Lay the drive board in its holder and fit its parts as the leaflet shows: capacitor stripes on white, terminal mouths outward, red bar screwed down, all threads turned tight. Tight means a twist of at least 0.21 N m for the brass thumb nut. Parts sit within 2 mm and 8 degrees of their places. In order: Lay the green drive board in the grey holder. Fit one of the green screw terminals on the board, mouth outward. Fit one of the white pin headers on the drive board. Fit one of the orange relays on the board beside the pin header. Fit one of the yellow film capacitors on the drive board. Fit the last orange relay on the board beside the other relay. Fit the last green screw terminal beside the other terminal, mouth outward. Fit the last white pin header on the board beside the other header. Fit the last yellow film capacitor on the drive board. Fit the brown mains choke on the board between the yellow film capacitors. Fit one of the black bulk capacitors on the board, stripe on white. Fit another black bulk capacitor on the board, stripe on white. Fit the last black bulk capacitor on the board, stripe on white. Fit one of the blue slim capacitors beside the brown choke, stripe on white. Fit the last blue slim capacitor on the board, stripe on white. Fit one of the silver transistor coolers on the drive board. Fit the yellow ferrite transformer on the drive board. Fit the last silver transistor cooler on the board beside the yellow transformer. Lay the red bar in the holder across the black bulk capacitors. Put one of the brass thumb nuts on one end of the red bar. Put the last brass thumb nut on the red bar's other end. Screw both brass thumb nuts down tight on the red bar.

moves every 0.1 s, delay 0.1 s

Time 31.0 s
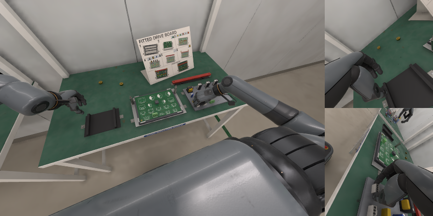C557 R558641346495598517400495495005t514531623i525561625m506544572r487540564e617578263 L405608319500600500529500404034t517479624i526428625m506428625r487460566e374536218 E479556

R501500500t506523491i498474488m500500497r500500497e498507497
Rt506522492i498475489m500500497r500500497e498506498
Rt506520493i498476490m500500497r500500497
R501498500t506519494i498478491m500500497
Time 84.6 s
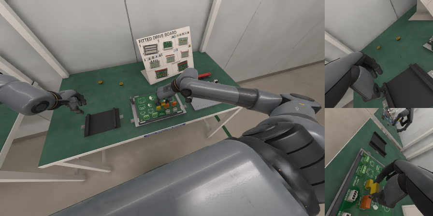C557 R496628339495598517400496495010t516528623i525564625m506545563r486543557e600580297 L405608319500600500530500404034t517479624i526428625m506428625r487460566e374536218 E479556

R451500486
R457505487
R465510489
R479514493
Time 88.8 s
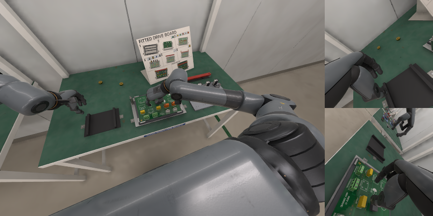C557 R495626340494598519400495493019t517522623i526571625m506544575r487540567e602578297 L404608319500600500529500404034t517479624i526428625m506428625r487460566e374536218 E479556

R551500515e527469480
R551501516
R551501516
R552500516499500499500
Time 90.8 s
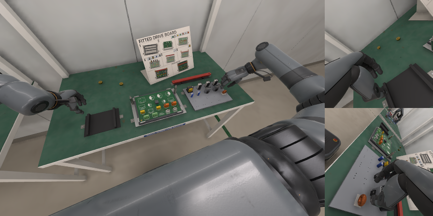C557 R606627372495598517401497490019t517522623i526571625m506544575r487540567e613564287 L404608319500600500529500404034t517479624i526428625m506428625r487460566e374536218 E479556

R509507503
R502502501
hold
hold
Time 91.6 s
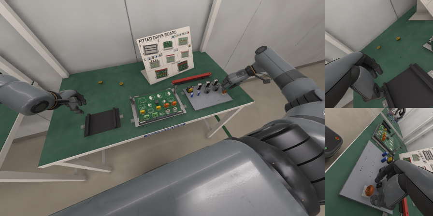C557 R609634373496599516400497491019t517522623i526571625m506544575r487540567e611568289 L405608319500600500529500404034t517479624i526428625m506428625r487460566e374536218 E479556

R500514500
R499512500
R499507500
R500502500
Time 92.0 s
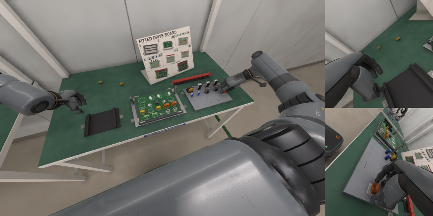C557 R609639373496599517400497490019t517522623i526571625m506544575r487540567e609571290 L405608319500600500529500404034t517479624i526428625m506428625r487460566e374536218 E479556

hold
Rt500502500i500496500
Rt500505500i499494500
R500500500i499494500
Rt500504500i500498499
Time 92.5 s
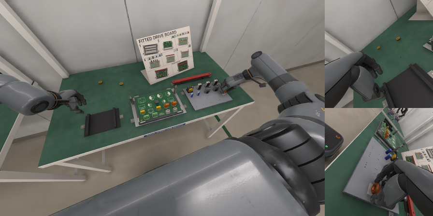C557 R609639373496599517400498491015t517525623i525568626m506544575r487540567e609571290 L405608319500600500529500404034t517479624i526428625m506428625r487460566e374536218 E479556

Rt500505499i499492498
Rt502516496i499481494m500500497r500500497
Rt503526491i498472489
Rt504527491m500500497r500500497
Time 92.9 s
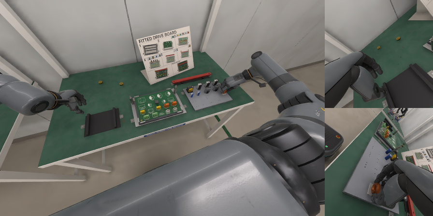C557 R609639373496599517400498491012t516526623i525565625m506544573r487540565e609571290 L405608319500600500529500404034t517479624i526428625m506428625r487460566e374536218 E479556

Rt504526491m500500497r500500497
Rt505523493i498476491m500500497r500500497
Rt505520494i498478492m500500497r500500497
Rt505518495i499480493m500500497r500500497
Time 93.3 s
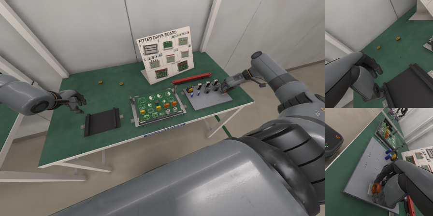C557 R609639373496599517400498491011t515527623i525565625m506544569r487540561e609571290 L405608319500600500529500404034t517479624i526428625m506428625r487460566e374536218 E479556

Rt504516496i498483494m500500497
R500498500t504513497i499485496m500500497r500501497
R500489499t504512497i499486496m500500497
R497479499i499487496e507486495
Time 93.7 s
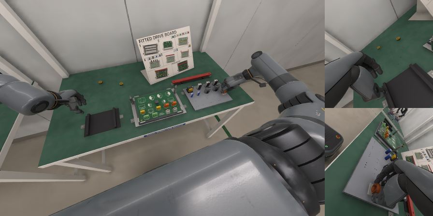C557 R609637373496599517400498491013t516526623i525565625m506544565r487541557e610570289 L404608319500600500529500404034t517479624i526428625m506428625r487460566e374536218 E479556

R486473495t503511497i499488496m500501498r500501499e512480489
R474472492
R462482488r500501499
R454493485500500500500t503516496i499486495
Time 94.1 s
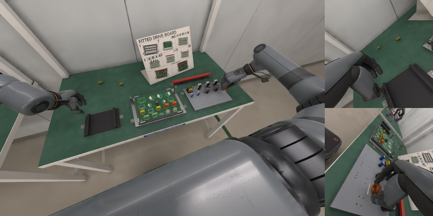C557 R598626370497599517400498491014t516525623i525564625m506545563r486542556e616561283 L405608319500600500529500404034t517479624i526428625m506428625r487460566e374536218 E479556

R451499484t503519495i498484494
R450499485500500500500t503520495i498483494e505488491
R451499486t504521495i499482494e504487493
R451500485501501500500t504521494e502489497
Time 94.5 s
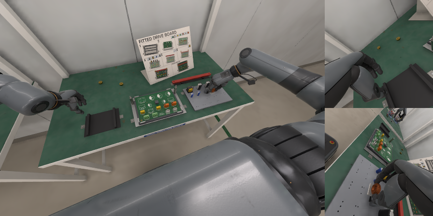C557 R576626363498599517400499491013t515525623i525564625m506545563r486543556e618556278 L404608319500600500529500404034t517479624i526428625m506428625r487460566e374536218 E479556

R451500485t505519495e501491499
R451499485t504517495i498483494e499493503
R451500485500500500500t505516496i499484495e498495506
R450500485t504515496i499485495e496497509
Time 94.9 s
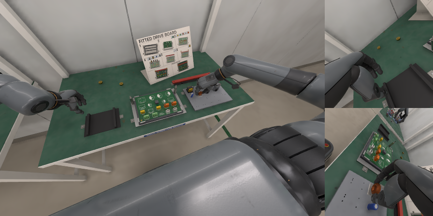C557 R554626357499598517400500492013t516526623i525565625m506545563r486543556e618552280 L404608319500600500529500404034t517479624i526428625m506428625r487460566e374536218 E479556

R450499486t504514497i499486496
R451499486501500500500
R451500486t503514497
R450499486t503513497i499487496
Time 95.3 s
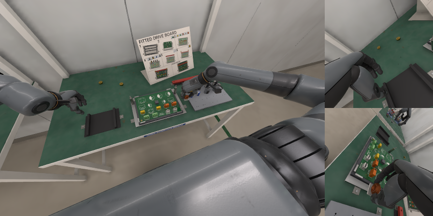C557 R532627351499598518400501492013t517525624i525565625m506545563r486543556e615556285 L405609319500600500530500404034t517479624i526428625m506428625r487460566e374536218 E479556

R450499485501501500500i499488496
R451500485t502512497i499489496
R451500485i499489497
R450499485t502513497i499488497
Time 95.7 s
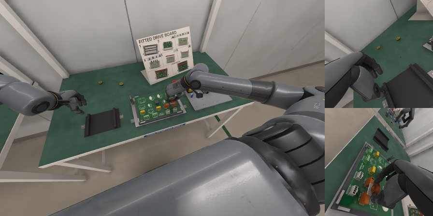C557 R510627344500598518400501493014t517525623i525565625m506545563r486543556e609568293 L405609319500600500530500404034t517479624i526428625m506428625r487460566e374536218 E479556

R450499485501500500500t503517496i499485495
R452500485
R458505487t503515496i499486495
R467510490t503514497i499487496
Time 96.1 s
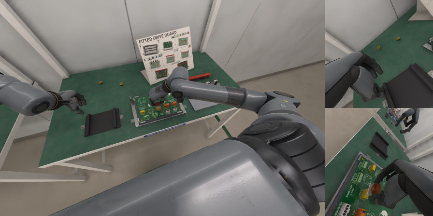C557 R489628338501598519400502493013t516525623i525565625m506545563r486543556e596581301 L405609319500600500530500404034t517479624i526428625m506428625r487460566e374536218 E479556

R481515494500500500500
R492516498t503515496i499486495
R499510500i499486496
R501503499
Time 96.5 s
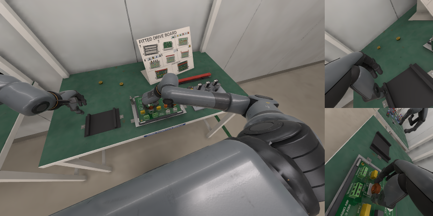C557 R484634337501598519400502493013t516525623i525565625m506545563r486543556e591587302 L405609319500600500529500404034t517479624i526428625m506428625r487460566e374536218 E479556

hold
R499500500
R499500500
Rt503513497i499487496
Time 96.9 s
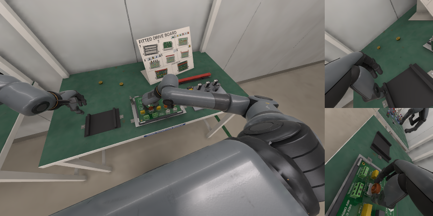C557 R484634337501598519400502493013t516526623i525565625m506545563r486543556e591587302 L405609319500600500529500404034t517479624i526428625m506428625r487460566e374536218 E479556

R500501499501501502500
R500503499501502503500t503512497
R499503500501501502500i499488496
R499503501
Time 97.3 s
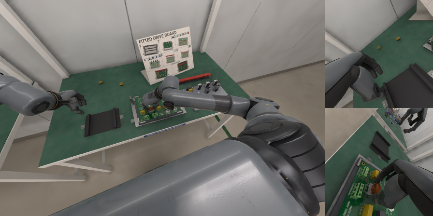C557 R483635336498598520400499494013t517525623i525565625m506545563r486543556e592588301 L404609319500600500529500404034t517479624i526428625m506428625r487460566e374536218 E479556

R499503501t503513497i499488496
R499502501t503516496i499486495
R499502500t503517496i499484495
R500502500t503518495
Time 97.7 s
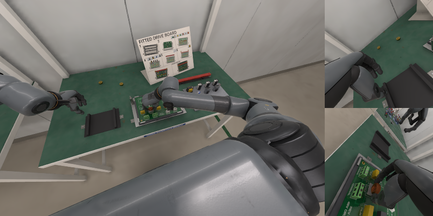C557 R483636337498598520400499494013t516525623i525565625m506545563r486543556e591588300 L405609319500600500529500404034t517479624i526428625m506428625r487460566e374536218 E479556

Rt503519495i498483494
hold
Rt504518495
Rt504517496i499484495
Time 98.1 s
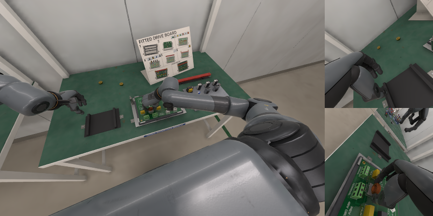C557 R483637337498598520400499494013t516526623i525565625m506545563r486543556e591588300 L405609319500600500529500404034t517479624i526428625m506428625r487460566e374536218 E479556

hold
R500501500
R500502500t503513497i499488496
Rt501504499i500496499
Rt500499500i500501500
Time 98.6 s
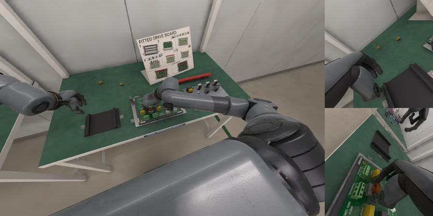C557 R483637337498598520400499494013t516525623i525565625m506545563r486543556e591589300 L405609319500600500529500404034t517479624i526428625m506428625r487460566e374536218 E479556

Rt500499500i500501500
Rt500498500i500501500
Rt500498500i500502500
Rt500496500i500503500
Rt500497500
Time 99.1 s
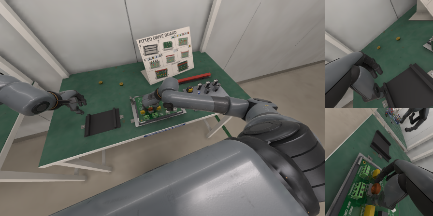C557 R483637337498598520400499494018t516522623i525568625m506545563r486543556e591589300 L405609319500600500529500404034t517479624i526428625m506428625r487460566e374536218 E479556

Rt500499500i500502500m500499505r500499504
Rt501501500m500498507r500497506
R500498500m500499507r500498508
R500488500m500500506
